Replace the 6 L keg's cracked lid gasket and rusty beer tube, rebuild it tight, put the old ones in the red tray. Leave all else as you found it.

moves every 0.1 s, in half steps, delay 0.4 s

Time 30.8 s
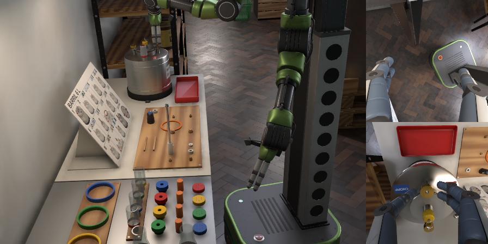C528 R463657744499600492488492401039t500471645i512528647m488528646e544611707 L556717555474594522535488593126t500575645i512426647m488426647e589614590

R504498501500516500500
R503498500
hold
hold
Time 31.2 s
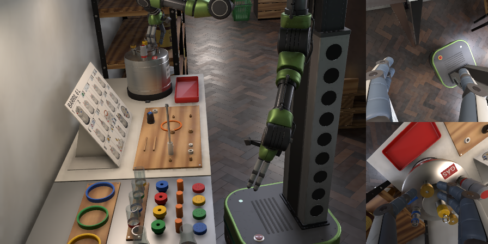C528 R463657744496600494443493418039t500471645i512528647m488528646e538609709 L556717555474594522535488593126t500575645i512426647m488426647e589614590

R500500500t500505500i500495500m500496500
hold
Ri500495500m500496500
R503500500t500505500i500495500m500496500
Rt500505500i500495500m500496500
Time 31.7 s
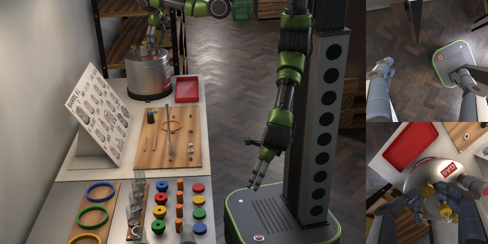C528 R463657744496600494441493419039t500471645i512528647m488528646e538609709 L556717555474594522535488593126t500575645i512426647m488426647e589614590

Rt500505500i500495500m500496500
Rt500505500i500495500m500496500
Rt500499500i500495500m500496500
Rt500499500i500498500m500496501
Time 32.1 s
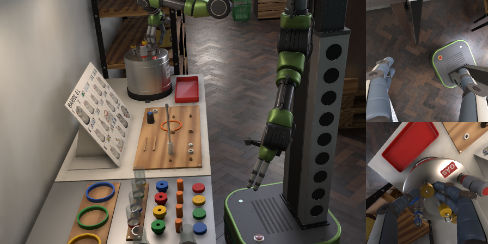C528 R463657744496600494441493419028t500478645i512522647m488523646e538609709 L556717555474594522535488593126t500575645i512426647m488426647e589614590

Ri500500499m500496501
Rt500507498i500494498m500496499
Rt500518493i500486495m500489495
Rt500528487i500478491m500481491
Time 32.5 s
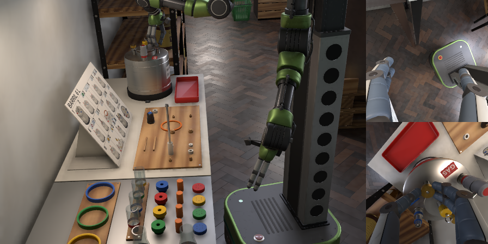C528 R463657744496600494441493419021t500479646i512517647m488518647e538609709 L556717555474594522535488593126t500575645i512426647m488426647e589614590

Rt500529485i500477490m500479490
Rt500527486
hold
hold
hold
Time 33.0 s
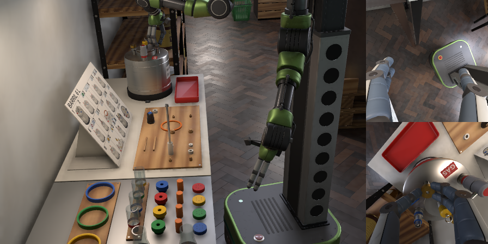C528 R463658744496600494441493419016t500483645i512515646m488516646e538609709 L556717555474594522535488593126t500575645i512426647m488426647e589614590

R500498500500470500500
R500498500500440500500
R500496500500416500500
R500496500502408501500t500530484i500474488m500477489
R500498500502406501500t500533481i500472486m500474487
R500498500502404501500t500536478i500469484m500471485
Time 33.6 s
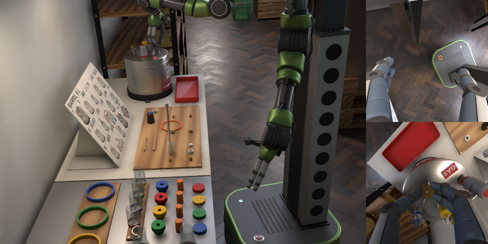C528 R463658744497600493452493413015t500483644i512515646m488516646e539609709 L556717555474594522535488593126t500575645i512426647m488426647e589614590

R500496500502404501500
R501496498502404501500t500534479i500471485m500473486
R501496498500406503500t500529484i500475488m500477489
R501496498499406502500t500531482i500474487m500476488
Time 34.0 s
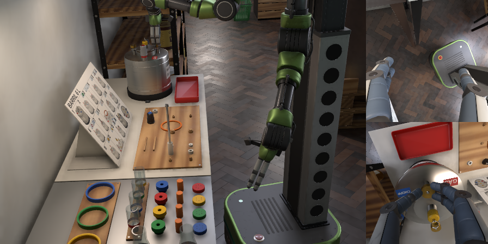C528 R463658745501600493502493400015t500483644i512515646m488516646e545611707 L556717556474594522535488593126t500575645i512426647m488426647e589614590

R501496498499406502500t500534479i500471485m500473486
R501496498502410501500t500535478i500469484m500471485
R501496498502434501500
hold
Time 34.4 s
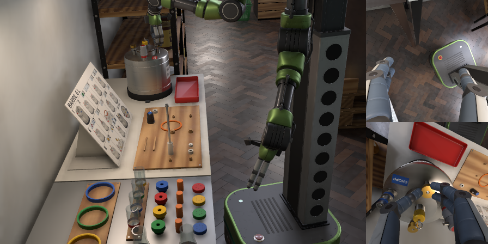C528 R463658745504600494552492415015t500483644i512515646m488516646e551613706 L556717556474594522535488593126t500575645i512426647m488426647e589614590

hold
R503496500499496502500t500533480i500471485m500473486
Rt500528485i500475488m500477489
Rt500525487i500478490m500480491
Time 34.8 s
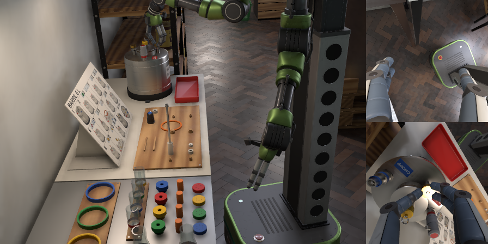C528 R463658744506600496582493443015t500484644i512515646m488516646e554613706 L556717555474594522535488593126t500575645i512426647m488426647e589614590

hold
Rt500514495i500488496m500489496
Rt500501500i500499500m500499500
Rt500499500i500501500m500501500
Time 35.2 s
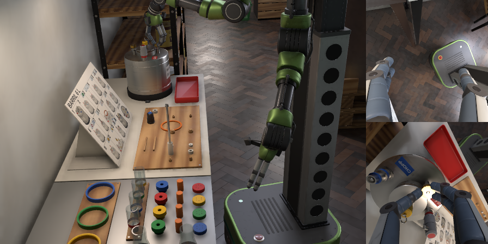C528 R463658744506600496583493444015t500483644i512515646m488516646e554613706 L556717555474594522535488593126t500575645i512426647m488426647e589614590

Rt500498500i500502500m500502500
Rt500497499i500503499m500503499
Rt500492500i500508500m500508500
Rt500482500i500514500m500516500
Rt500478501i500521500m500520501
Rt500474501i500527500m500522501
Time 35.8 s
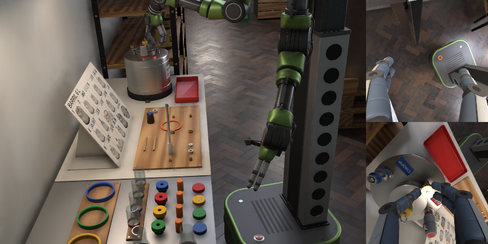C528 R463657744506600496583493444022t500480645i512518647m488519646e554613706 L556717555474594522535488593126t500575645i512426647m488426647e589614590

R503500500t500474500i500527501m500524500
Rt500472500i500527500m500529500
R503498497500506500500t500476500i500523500m500525500
R502496494498516499500m500516500
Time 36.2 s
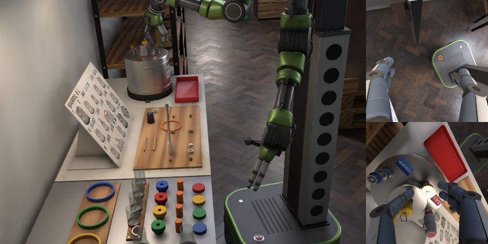C528 R463657744506600496583493444055t500461645i512533647m488535647e554613706 L556717555474594522535488593126t500575645i512426647m488426647e589614590

R502494491496526499500m500507500
R500494487494536498500i500506499m500506499
R501492486493540497500
R500492484493544497500
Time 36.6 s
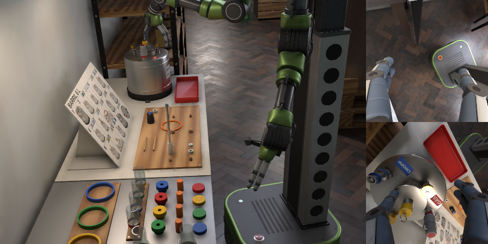C528 R463657744506600496582493443120t500429646i512565648m488566648e554613706 L556717555474594522535488593126t500575645i512426647m488426647e589614590

R501492486491544495500
R501492486491544495500i500501500
R503492484491544495500
R503492484493544497500
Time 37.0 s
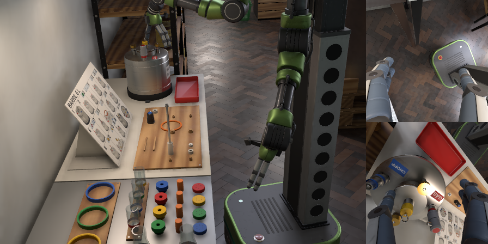C528 R463656742506599491567489427126t500425646i512573647m488573647e552613706 L556717555474594522535488593126t500575645i512426647m488426647e589614590

R503492484493544497500
R503492484493544497500
R501492486493544497500
R501492486491544495500
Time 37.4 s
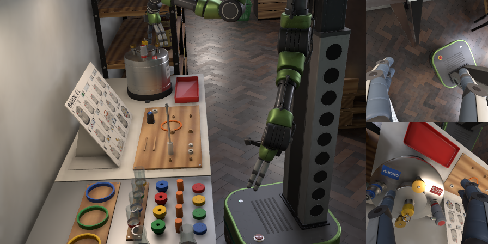C528 R463655739505599484546484413126t500425646i512574646m488574647e549612707 L556717555474594522535488593126t500575645i512426647m488426647e589614590

R501492486491544495500
R501492486493542497500
R501492486494538495500
R503494487495532496500
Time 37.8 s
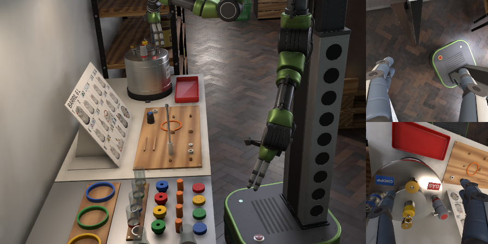C528 R463654736502598479523479405126t500425646i512574646m488574647e547612707 L556717555474594522535488593126t500575645i512426647m488426647e589614590

R503494484495524496500
R502496478
R491498472
R475498474
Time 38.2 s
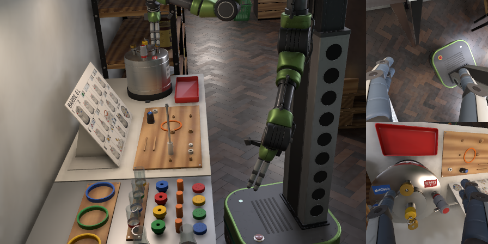C528 R463653734500597475501475403126t500425646i512574646m488574647e544611707 L556717555474594522535488593126t500575645i512426647m488426647e589614590

R467498471t500501500
R472498462
R494500457t500505502
R523498456t500507503
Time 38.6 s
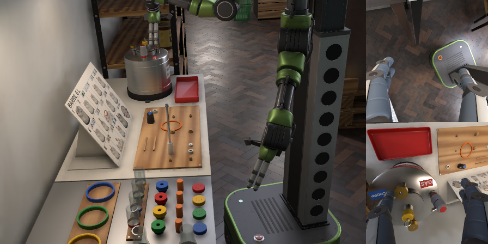C528 R461653731499597474494474404126t500422644i512574646m488574647e543611707 L556717555474594522536488593126t500575645i512426647m488426647e589614590

R547498471t500508504
R564500488t500509504
R568502511t500506502
R553504533t500499500
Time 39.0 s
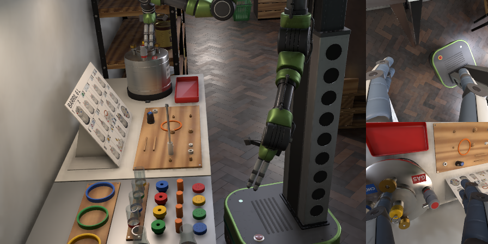C528 R457653725498597475496475403126t500420643i512574646m488574647e541610706 L555717556474594522535488593126t500575645i512426647m488426647e589614590

R516500544t500495498
R480502543t500492497
R456502529t500494498
R441500509t500492497
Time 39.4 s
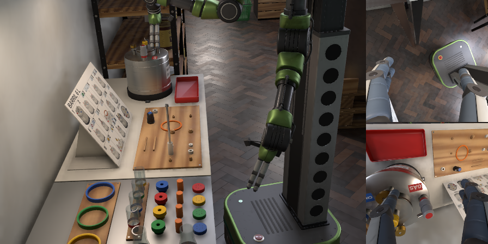C528 R466652724499597474496474403123t500434649i512574646m488574647e549612704 L556717555474594522535488593126t500575645i512426647m488426647e589614590

R442498486
R462500464
R494498457t500505502
R526498459t500506503
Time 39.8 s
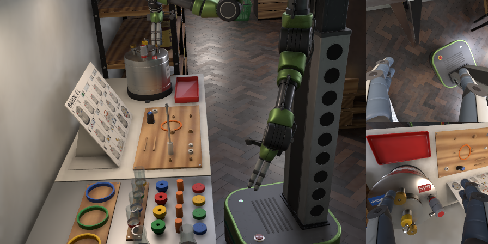C528 R463653730499597474493474404126t500421644i512574646m488574647e544611707 L556717556474594522536488593126t500575645i512426647m488426647e589614590

R548498472t500507503
R564498490t500507503
R568500511
R554504531
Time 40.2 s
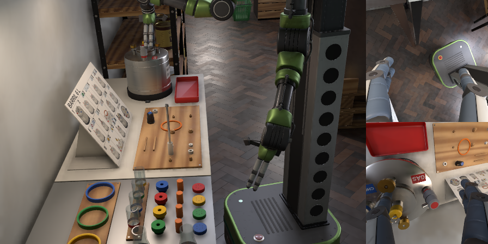C528 R457653725499597474496474403126t500421644i512574646m488574647e541610706 L555717555474594522535488593126t500575645i512426647m488426647e589614590

R516500544t500493498
R482502545t500491497
R455502530t500491496
R440500510t500492496
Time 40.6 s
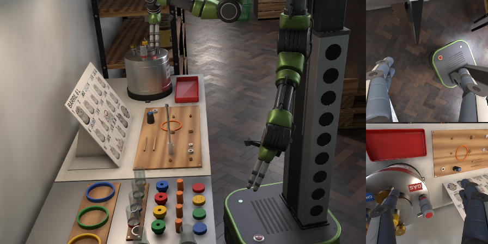C528 R465652723499597474497474403123t500434649i512574646m488574647e548612704 L556717555474594522535488593126t500575645i512426647m488426647e589614590

R443500487t500496498
R464498465
R487498461t500504502
R500496472t500505502
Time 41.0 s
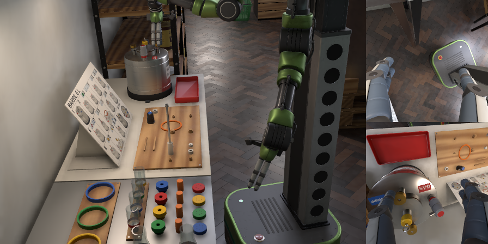C528 R463653730499597474493474404126t500421643i512574646m488574647e544611707 L556717556474594522536488593126t500575645i512426647m488426647e589614590

Rt500506503
R507498495t500506503
Rt500505503
Rt500505502
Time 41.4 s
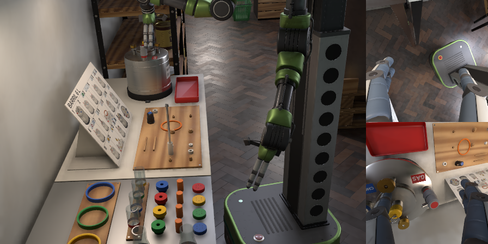C528 R457653725499597474495474403126t500420643i512574646m488574647e540610706 L555717555474594522535488593126t500575645i512426647m488426647e589614590

R504500498500502500500
R507500498
R520498491
R538498485
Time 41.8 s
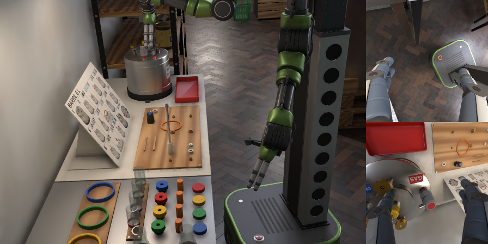C528 R457652725499597474496474404126t500424646i512574646m488574647e541610706 L556717555474594522535488593126t500575645i512426647m488426647e589614590

R553498492t500499500
R563500505t500497499
R548498526t500494498
R527500540t500492497
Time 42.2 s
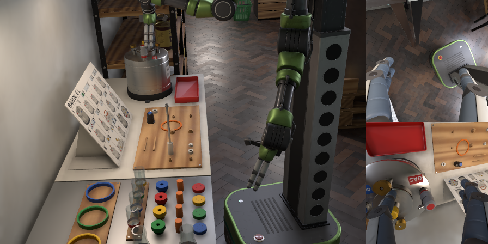C528 R458652723498597474496474404126t500429647i512574646m488574647e543611705 L556717555474594522535488593126t500575645i512426647m488426647e589614590

R495500545t500490496
R468500539t500490496
R448498522t500491496
R439498502t500494497
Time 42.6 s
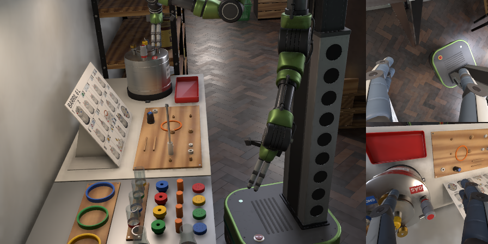C528 R467652725499596474495474404126t500431648i512574646m488574647e549612705 L556717555474594522535488593126t500575645i512426647m488426647e589614590

R454500478t500500499
R477498461t500503501
R511496458t500505502
R537496463t500507503
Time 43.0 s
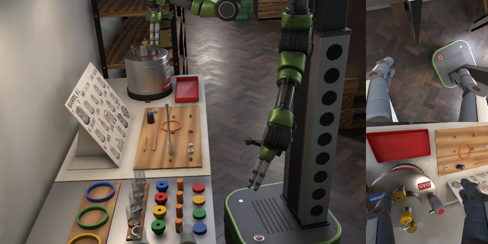C528 R461653730499597474493474404126t500418642i512574646m488574647e543611707 L556717556474594522536488593126t500575645i512426647m488426647e589614590

R556498481t500508504
R568500501t500507504
R566502523t500505503
R541502541t500497499
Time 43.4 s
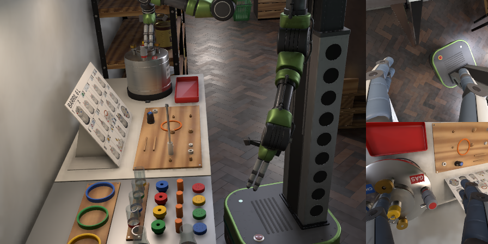C528 R457653725498597474496474403126t500418642i512574646m488574647e541610706 L555717555474594522535488593126t500575645i512426647m488426647e589614590

R501498547t500493497
R467500540t500493497
R448502520t500494498
R440500498t500497499
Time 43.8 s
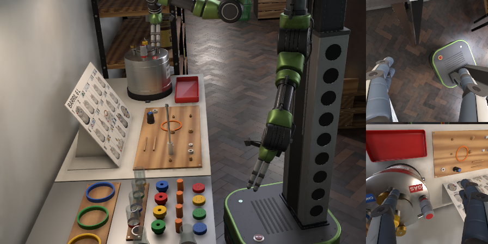C528 R467652725498597474497474403126t500431648i512574646m488574647e549612705 L556717555474594523536488593126t500575645i512426647m488426647e589614590

R456500472
R482498459t500504501
R514496457t500504502
R539496465t500504502
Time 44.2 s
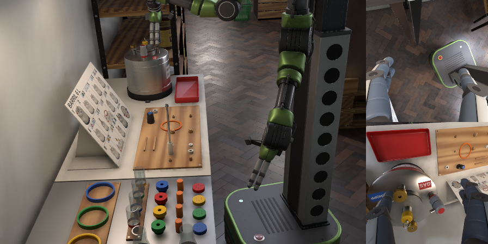C528 R461653730499597474494474404126t500420644i512574646m488574647e543611707 L556717556474594522536488593126t500575645i512426647m488426647e589614590

R555498486t500503501
R566502505
R547500528t500495498
R524500540t500492497
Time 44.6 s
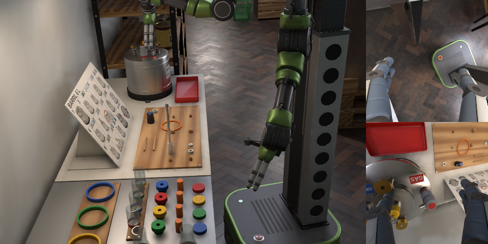C528 R458652724498597474497474403126t500426646i512574646m488574647e542611705 L556717555474594522535488593126t500575645i512426647m488426647e589614590

R493500543t500492497
R467500535t500494497
R451498516
R446498497t500499500
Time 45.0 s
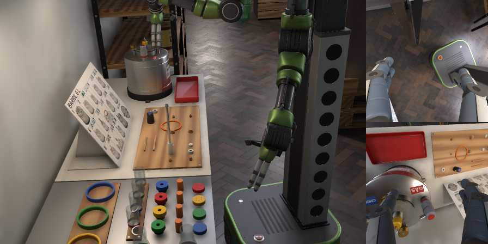C528 R467652726498597474495474404126t500428647i512574646m488574647e549612705 L556717555474594522536488593126t500575645i512426647m488426647e589614590

R462498474t500502502
R482498462t500504502
R513498459t500505502
R536498465t500506503
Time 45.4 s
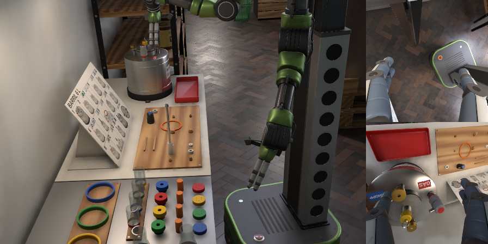C528 R461652730499597474494474404126t500419643i512574646m488574647e543611707 L556717556474594522536488593126t500575645i512426647m488426647e589614590

R554498484t500505502
R567500500t500508503
R563500518t500512505
R555502527t500513506
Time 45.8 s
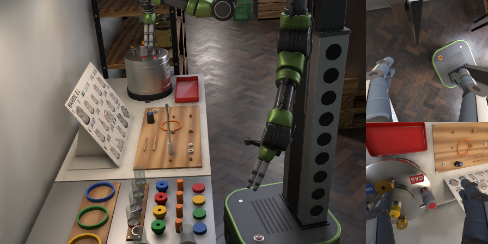C528 R458652725498597475496474403126t500421644i512574646m488574647e541610706 L556717555474594522535488593126t500575645i512426647m488426647e589614590

R536504532t500512505
R519506534t500510504
R515508535
R506504531
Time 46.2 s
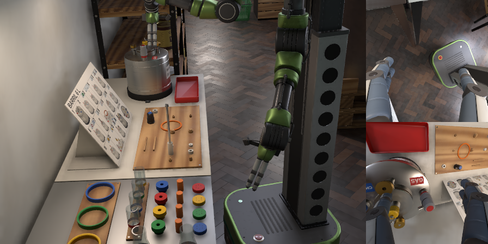C528 R460652726496597475505475403126t500423644i512574646m488574647e548612705 L555717555475594522535488593126t500575645i512426647m488426647e589614591

R495500522
hold
Rt500498499
R499500502t500495498
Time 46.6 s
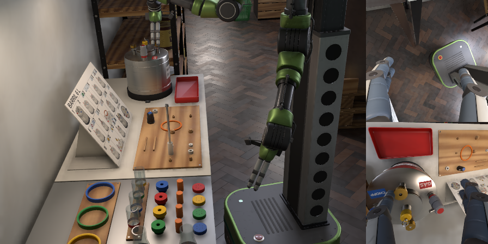C528 R464652732498597474498474403126t500429647i512574646m488574647e546611707 L557717556474594522536488593126t500575645i512426647m488426647e589614591

Rt500495498
Rt500496499
Rt500497499
hold
